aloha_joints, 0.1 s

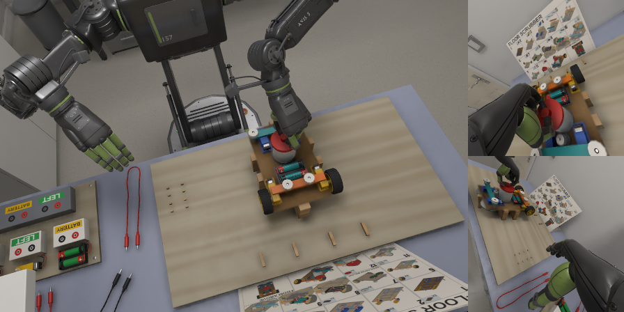R joints 82 51 -43 103 85 -95 13, 478 -228 1071, 0 0 -100, 82 57 0, 96, tips 15 -12 123, 21 106 124, 4 106 125, -13 107 122, -28 104 102. L joints 122 39 -115 102 75 -72 81, 549 183 989, 2 0 -100, -97 -26 -2, 7, tips 18 -31 107, 18 -60 108, 7 -45 63, -11 -43 56, -22 -41 51. Torso joints 329. Base. Camera 930 26 1712, -46 2 -89, 26 96 -11
[2.130, 0.676, -2.006, 1.789, 1.314, -1.254, 1.406, 0.08, 0.018, -0.031, 0.107, 0.018, -0.060, 0.108, 0.007, -0.045, 0.063, -0.011, -0.043, 0.056, -0.022, -0.041, 0.051, 1.432, 0.899, -0.744, 1.803, 1.484, -1.663, 0.221, 1.00, 0.015, -0.012, 0.123, 0.021, 0.106, 0.124, 0.004, 0.106, 0.125, -0.013, 0.107, 0.122, -0.028, 0.104, 0.102, 0.329, 0.000, 0.000, 0.000]

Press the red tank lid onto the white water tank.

[2.122, 0.676, -2.009, 1.791, 1.311, -1.251, 1.410, 0.00, 0.018, -0.039, 0.103, 0.021, -0.048, 0.102, 0.007, -0.045, 0.063, -0.011, -0.043, 0.055, -0.022, -0.041, 0.051, 1.433, 0.897, -0.745, 1.800, 1.483, -1.663, 0.220, 1.00, 0.015, -0.012, 0.123, 0.021, 0.106, 0.124, 0.004, 0.106, 0.125, -0.012, 0.107, 0.122, -0.028, 0.104, 0.102, 0.329, 0.000, 0.000, 0.000]
